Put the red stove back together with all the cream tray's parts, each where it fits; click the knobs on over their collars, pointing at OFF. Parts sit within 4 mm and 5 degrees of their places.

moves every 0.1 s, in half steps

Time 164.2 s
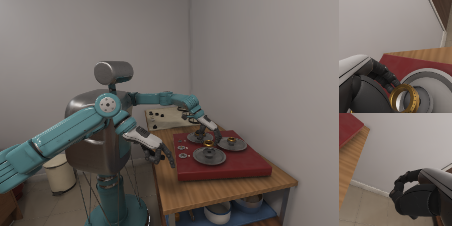C516 R480574356500600500597500477000t532578595i529610621m505540564e395556336 L543596433500600501411499546049t515486625i521421626m504423625e489552511

hold
hold
L501500501
hold
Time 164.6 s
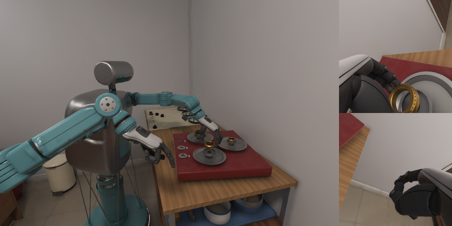C516 R480574356500600500597500477000t532578595i529610621m505540564e395556336 L543596432500600500411500546049t515486625i521421626m504423625e488552508

L500510500
L500528500
L503538500
L501534499
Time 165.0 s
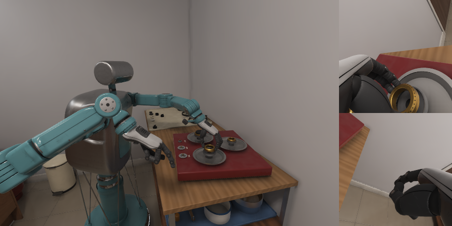C516 R480574356500600500597500477000t532578595i529610621m505540564e395556336 L544602432500600500411500546049t515486625i521421626m504423625e488555508

L500522500
L499510501
hold
hold
hold
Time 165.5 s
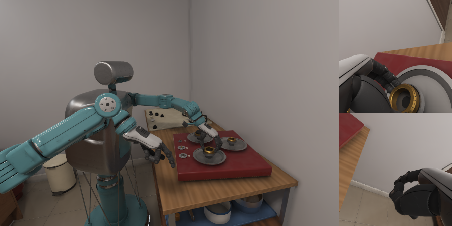C516 R480574356500600500597500477000t532578595i529610621m505540564e395556336 L544604432500600500411500546049t515486625i521421626m504423625e488557508

L500502500t500492499i500505499m500503499
Lt499500500i500501500m500501500
L500502500t500501500i500499500m500499500
Lt500501500i500498500m500498500
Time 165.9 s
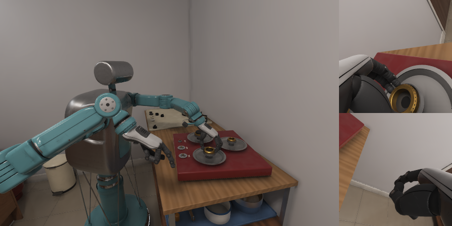C516 R480574356500600500597500477000t532578595i529610621m505540564e395556336 L544605432500600500411500546052t515489625i521420626m504422625e488557508

Lt500501500i500497500m500497500
L499498501t500502500i500497500m500496500
L497478511500498500500t500506500i500494500m500492500
L494456527500492500500t500504500
